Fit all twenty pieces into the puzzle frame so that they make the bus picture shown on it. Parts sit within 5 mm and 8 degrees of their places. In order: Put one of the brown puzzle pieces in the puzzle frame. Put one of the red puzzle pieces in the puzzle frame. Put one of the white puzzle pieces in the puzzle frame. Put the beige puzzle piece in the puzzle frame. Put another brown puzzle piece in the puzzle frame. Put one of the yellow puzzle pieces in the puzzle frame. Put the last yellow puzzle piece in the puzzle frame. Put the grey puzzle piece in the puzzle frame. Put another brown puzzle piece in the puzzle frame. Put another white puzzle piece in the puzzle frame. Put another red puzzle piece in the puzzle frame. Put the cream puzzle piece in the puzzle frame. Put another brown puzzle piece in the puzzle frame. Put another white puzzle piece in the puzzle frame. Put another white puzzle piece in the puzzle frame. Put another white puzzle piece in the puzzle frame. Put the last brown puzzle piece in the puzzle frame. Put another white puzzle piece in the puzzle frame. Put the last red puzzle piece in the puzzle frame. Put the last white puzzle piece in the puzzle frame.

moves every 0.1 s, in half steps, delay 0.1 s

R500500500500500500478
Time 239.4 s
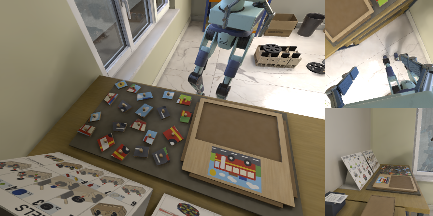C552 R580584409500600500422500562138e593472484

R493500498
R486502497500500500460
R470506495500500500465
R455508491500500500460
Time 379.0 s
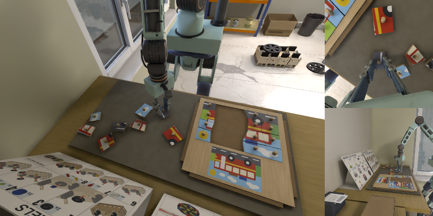C552 R490634350500600500421500439031e497490398

R500500500500500500469
hold
hold
hold
hold
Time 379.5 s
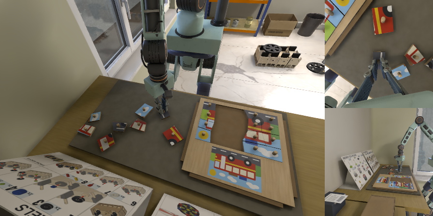C552 R490634350500600500421500439011e497490398

hold
hold
hold
R500488500
R500476500
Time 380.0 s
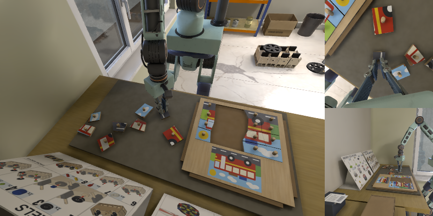C552 R490633350500600500421500439010e497489398

R504466500500506500500
R509464500500514500500
R515466499500524500500
R522472500500534500500
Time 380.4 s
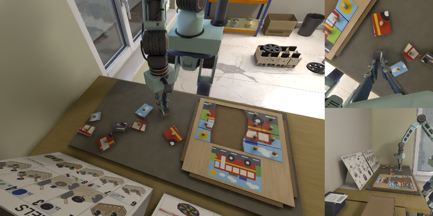C552 R493624350500600499413499451010e501485403

R530480499500538500500
R537488498501538497500
R541494498501538497500
R542498500500536500500
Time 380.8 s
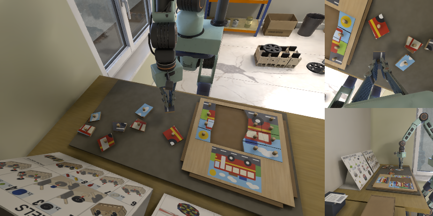C552 R500622350501600499403500475010e508482403

R544500499500536500500
R543500497502538499500
R541500498502538499500
R543500497499536498500
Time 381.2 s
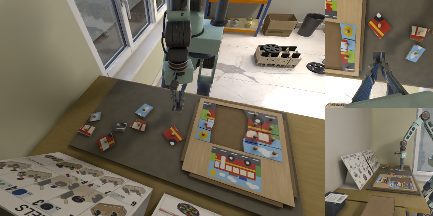C552 R509622350500600500400500503010e515482402

R544500499499536498500
R544498499500538500500
R542498500500538500500
R544500499500536500500
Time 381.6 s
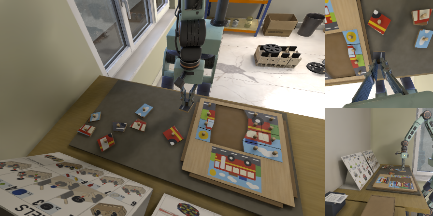C552 R519622349500600499405501531010e522481401

R541500498502536499500
R543500497501538497500
R544500499499538498500
R542500500500536500500
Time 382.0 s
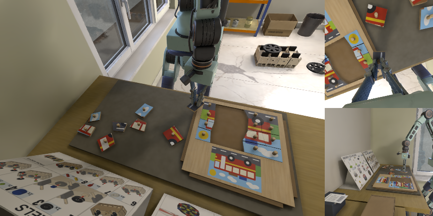C552 R528622349501600499418501557010e528481401

R543500497500538500500
R543500497500538500500
R544500499500538500500
R542500500500536500500
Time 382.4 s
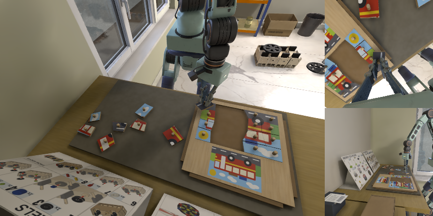C552 R539622348500600499440501580010e535481400

R544500499499536498500
R541500498501538497500
R541500498502538499500
R542500500500536500500
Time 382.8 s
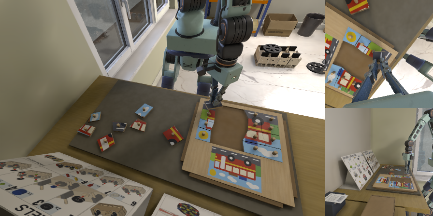C552 R547622348500600500462501593010e541482400

R542504500500536500500
R539508499499538498500
R532516498499538498500
R526520499500536500500
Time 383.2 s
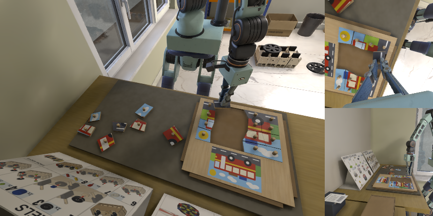C552 R556624348501600499494501600010e548483400

R517522498500528500500
R511524499500518500500
R506518499499508498500
R502512499
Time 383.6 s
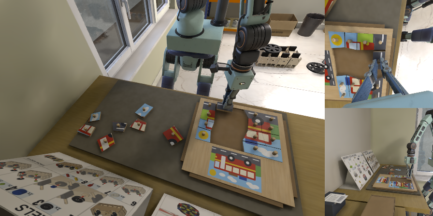C552 R558629348501600499505501600010e551486397

R500506500500500500500
hold
hold
hold
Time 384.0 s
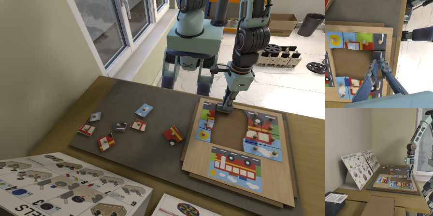C552 R558629348501600499505501600010e552486396

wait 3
R500502500
R498504501500502500500
R497506499
R498508501
R500510500
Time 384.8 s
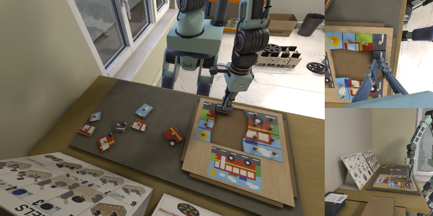C552 R558631348501600499506501600010e552487395

R499510503
R497506504
R498504505
R499502503500500500520
